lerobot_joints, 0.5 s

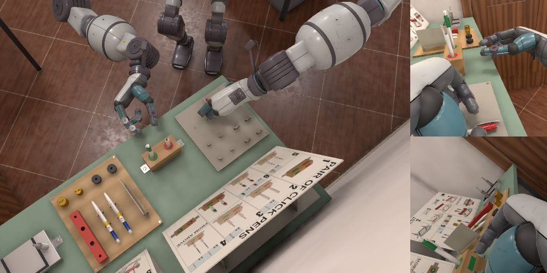R joints 65 30 -49 119 -30 -59 152, 797 -11 853, 74 67 -5, 67 -74 0, 17, tips 21 32 154, 23 84 155, 9 54 93. L joints 130 66 -103 114 106 -35 9, 684 169 826, -19 -38 -90, -81 58 -8, 11, tips 24 -36 133, 26 -80 135, 9 -54 92. Torso joints 270. Base. Camera 1156 226 1838, -34 -5 -94, -17 99 0
{"right_j1.pos": 64.7, "right_j2.pos": 30.2, "right_j3.pos": -48.6, "right_j4.pos": 119.3, "right_j5.pos": -29.7, "right_j6.pos": -58.5, "right_j7.pos": 151.8, "right_grip.pos": 14, "right_thumb_x.pos": 21.4, "right_thumb_y.pos": 31.7, "right_thumb_z.pos": 153.5, "right_index_x.pos": 22.8, "right_index_y.pos": 83.8, "right_index_z.pos": 154.9, "right_middle_x.pos": 8.5, "right_middle_y.pos": 54.5, "right_middle_z.pos": 93.2, "left_j1.pos": 130.5, "left_j2.pos": 66.3, "left_j3.pos": -103.4, "left_j4.pos": 114.2, "left_j5.pos": 106.3, "left_j6.pos": -35.3, "left_j7.pos": 8.9, "left_grip.pos": 9, "left_thumb_x.pos": 24.4, "left_thumb_y.pos": -36.0, "left_thumb_z.pos": 133.2, "left_index_x.pos": 26.3, "left_index_y.pos": -80.3, "left_index_z.pos": 135.3, "left_middle_x.pos": 8.6, "left_middle_y.pos": -54.1, "left_middle_z.pos": 92.4, "t1.pos": 270.1, "forward.pos": 0.0, "left.pos": 0.0, "turn_left.pos": 0.0}

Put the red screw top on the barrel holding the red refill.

{"right_j1.pos": 64.7, "right_j2.pos": 30.2, "right_j3.pos": -48.6, "right_j4.pos": 119.3, "right_j5.pos": -29.7, "right_j6.pos": -58.5, "right_j7.pos": 151.8, "right_grip.pos": 14, "right_thumb_x.pos": 21.6, "right_thumb_y.pos": 31.7, "right_thumb_z.pos": 153.6, "right_index_x.pos": 22.3, "right_index_y.pos": 84.1, "right_index_z.pos": 155.1, "right_middle_x.pos": 8.5, "right_middle_y.pos": 55.1, "right_middle_z.pos": 93.1, "left_j1.pos": 129.0, "left_j2.pos": 66.1, "left_j3.pos": -104.1, "left_j4.pos": 114.8, "left_j5.pos": 103.4, "left_j6.pos": -32.9, "left_j7.pos": 10.5, "left_grip.pos": 10, "left_thumb_x.pos": 24.5, "left_thumb_y.pos": -35.4, "left_thumb_z.pos": 133.2, "left_index_x.pos": 25.5, "left_index_y.pos": -81.2, "left_index_z.pos": 135.3, "left_middle_x.pos": 8.6, "left_middle_y.pos": -54.1, "left_middle_z.pos": 91.6, "t1.pos": 270.0, "forward.pos": -0.1, "left.pos": 0.1, "turn_left.pos": 0.0}
